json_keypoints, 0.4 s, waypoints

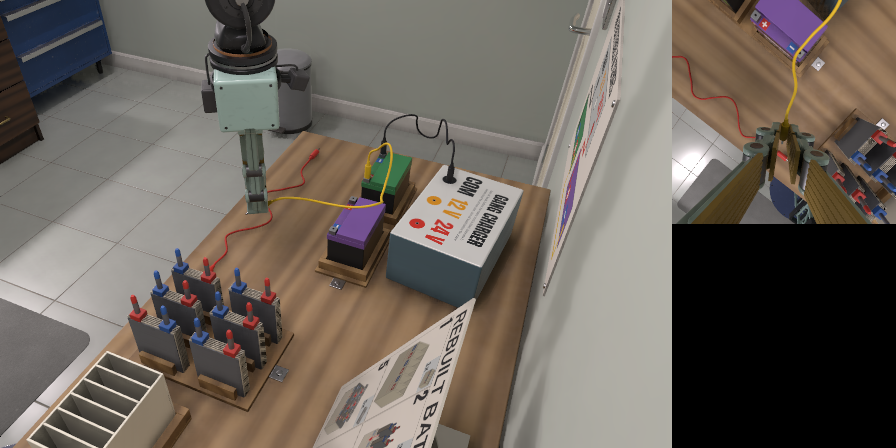R 472 -400 168, 4 3 -100, -85 -52 -5, 11. Base. Camera -142 -784 715, 71 28 -64, 38 -92 2
{"arm": {"points": [467.6, -403.2, 288.3, 485.7, -392.1, 169.2, 459.3, -408.0, 167.7]}, "base": [0.0, 0.0, 0.000]}

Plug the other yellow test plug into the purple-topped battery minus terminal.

{"arm": {"points": [466.3, -388.8, 331.3, 504.2, -429.0, 224.4, 485.4, -435.4, 222.0]}, "base": [-0.1, 0.0, 0.000]}
